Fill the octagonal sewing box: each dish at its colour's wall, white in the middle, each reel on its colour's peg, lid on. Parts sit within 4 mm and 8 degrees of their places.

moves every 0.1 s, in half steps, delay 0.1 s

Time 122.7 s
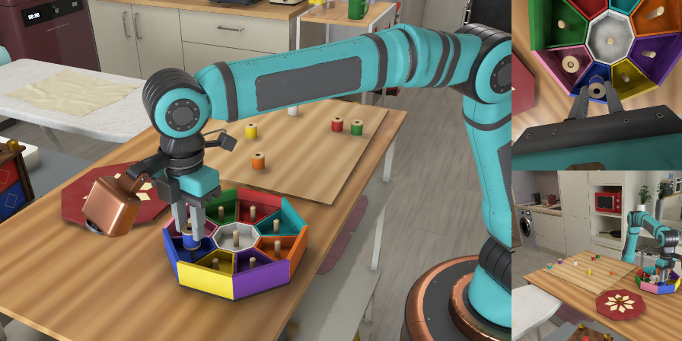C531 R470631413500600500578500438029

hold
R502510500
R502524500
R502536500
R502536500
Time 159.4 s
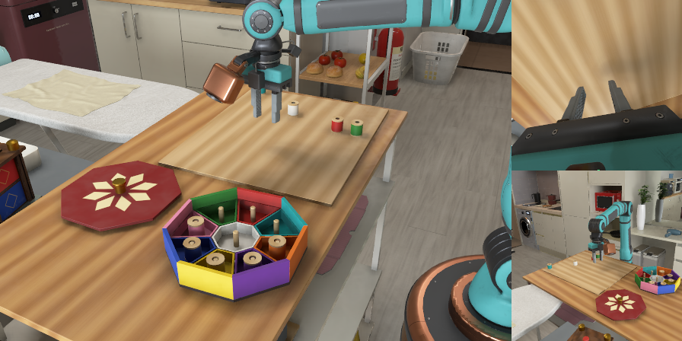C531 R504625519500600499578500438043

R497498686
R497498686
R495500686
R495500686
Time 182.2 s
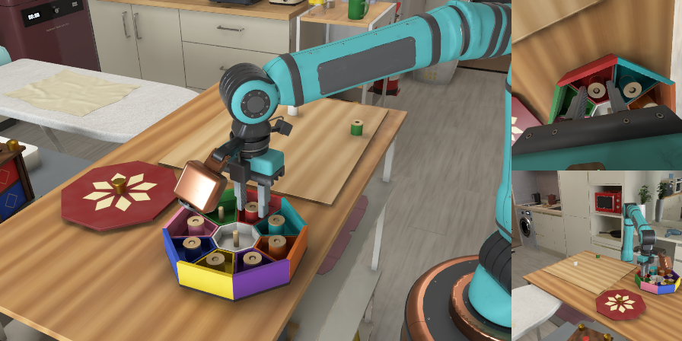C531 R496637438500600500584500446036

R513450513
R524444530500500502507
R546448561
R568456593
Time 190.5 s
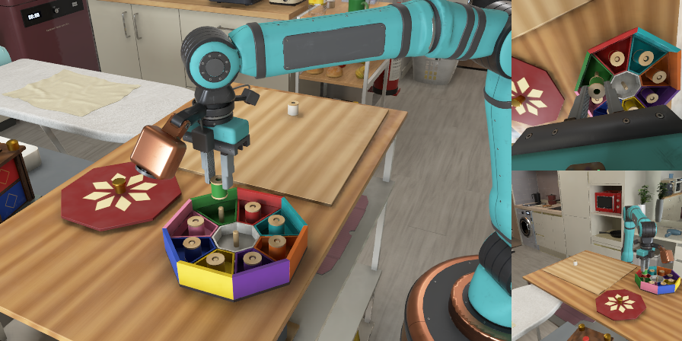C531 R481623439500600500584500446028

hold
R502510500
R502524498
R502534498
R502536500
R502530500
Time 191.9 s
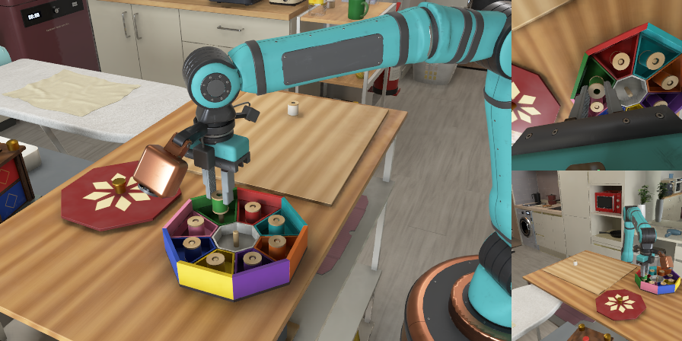C531 R481631438500600500584500446027

R504536502
R502536502
R502526500
R502516500500500500510
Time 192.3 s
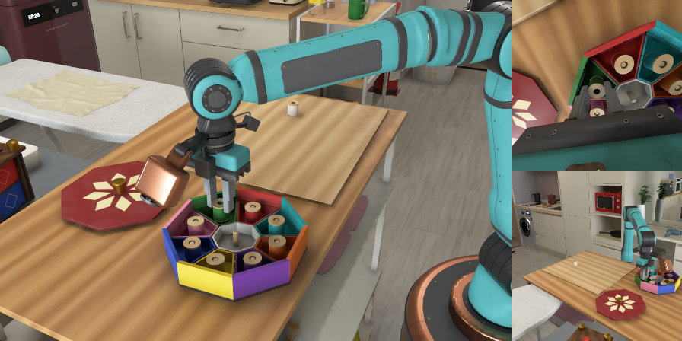C531 R481637438500600500584500446027

R502508500500500500509
hold
hold
hold
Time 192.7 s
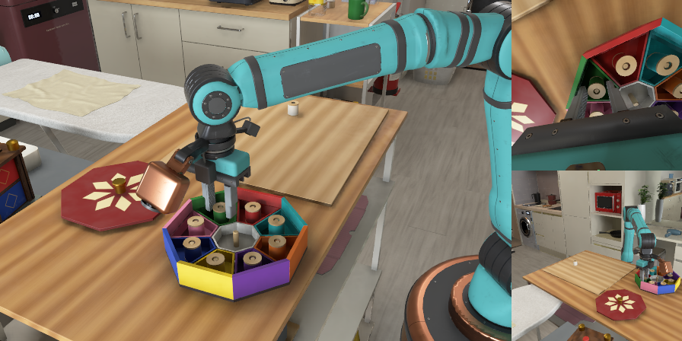C531 R481638438500600500584500446036

hold
R504488502
R504480502
R504468502
R504458504
R507450517
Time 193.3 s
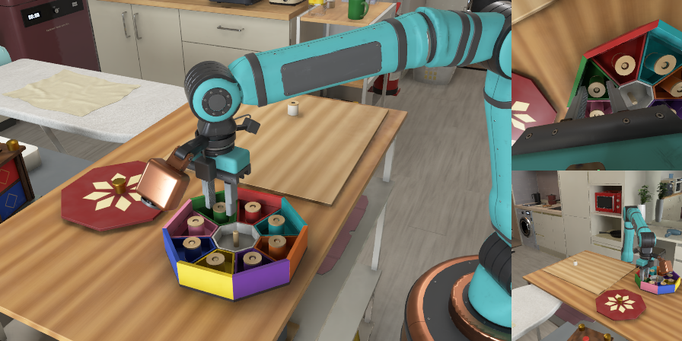C531 R481635439500600500584500446036

R514444535500500500507
R527448574
R541456611
R552472644
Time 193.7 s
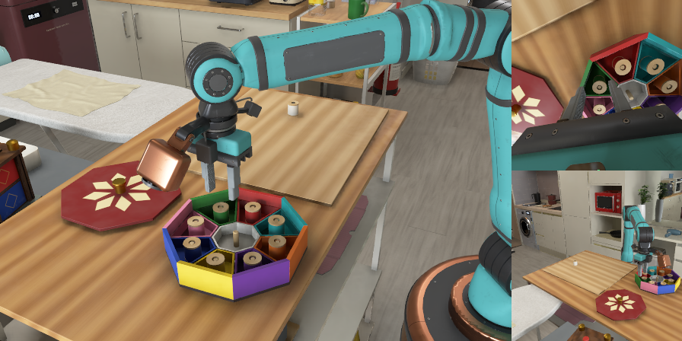C531 R483628445500600500584500446043

R557482660
R561492668
R563496671
R562498673
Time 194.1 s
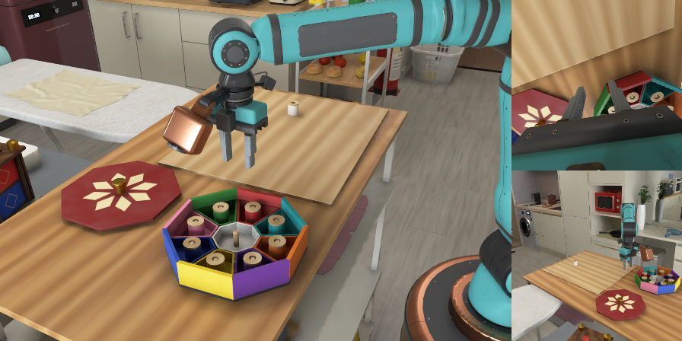C531 R491625469500600499584500446043

R562498673
R562496675
R562498675
R562498675
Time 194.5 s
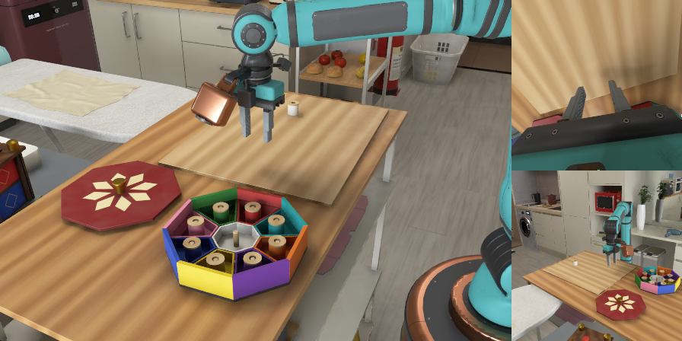C531 R501625495500600499584500446043

R562498673
R562498673
R562498673
R562498675
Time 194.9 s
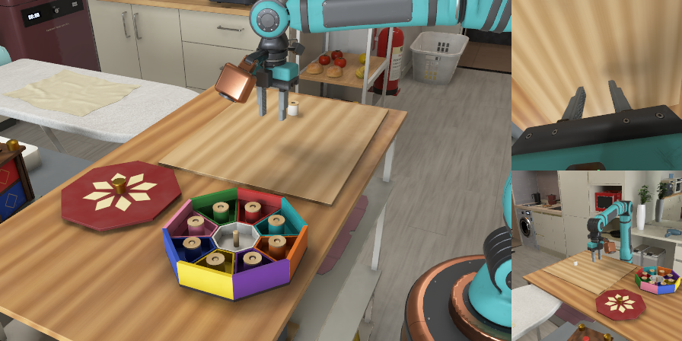C531 R510625521500600499584500446043

R560500672
R559512662
R552526646
R539542607
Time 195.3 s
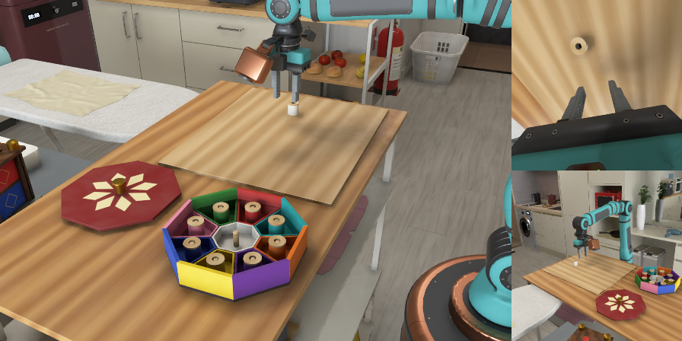C531 R519626547500600499584500446043

R525550570
R514548533
R507538515
R502522504
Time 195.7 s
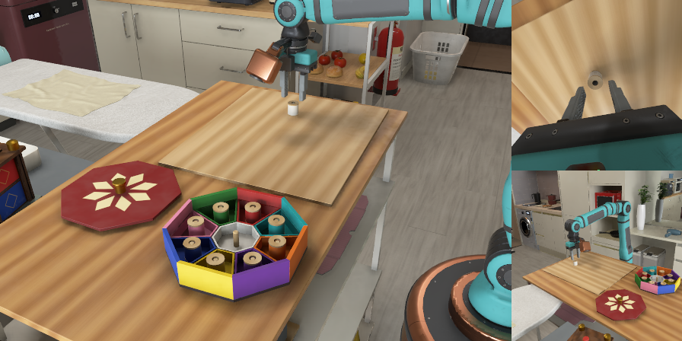C531 R523634559500600500584500446043

hold
hold
hold
hold
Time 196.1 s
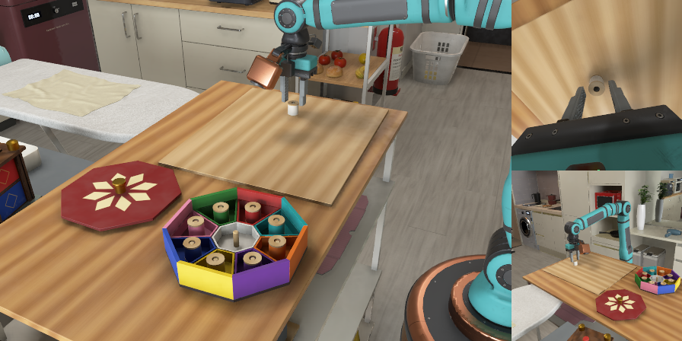C531 R523636559500600500584500446043

hold
R502498498
R502498496
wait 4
R500504500
R500510500
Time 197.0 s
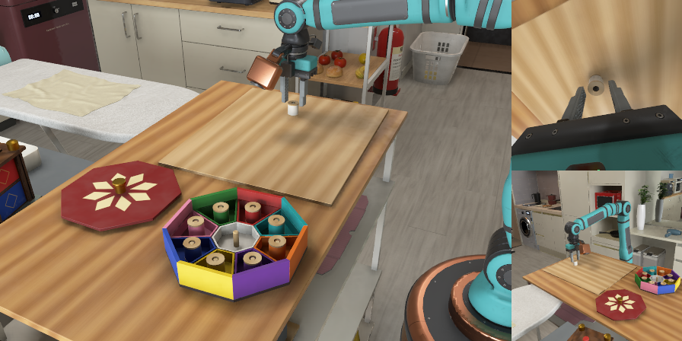C531 R523636559500600500584500446043

R500512500
R500510500
hold
hold
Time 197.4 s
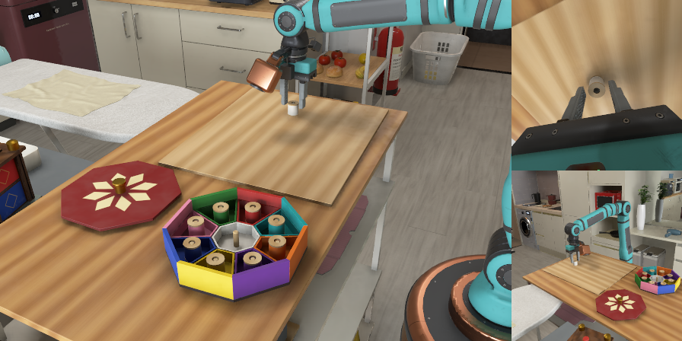C531 R523638559500600500584500446043

hold
R502498498500500500460
R502498498500500500460
R502498498500500500460
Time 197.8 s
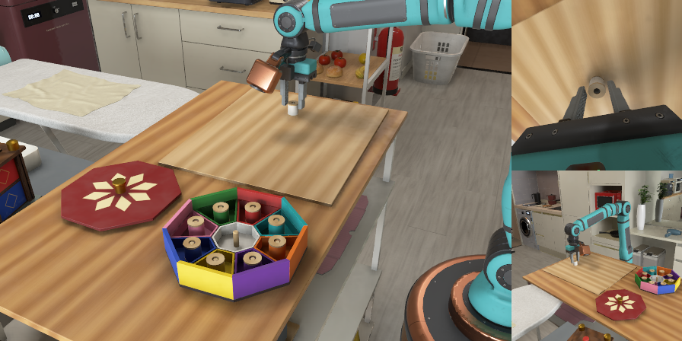C531 R523638559500600500584500446029

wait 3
R502484500
R502470500
R502448500
R500434496
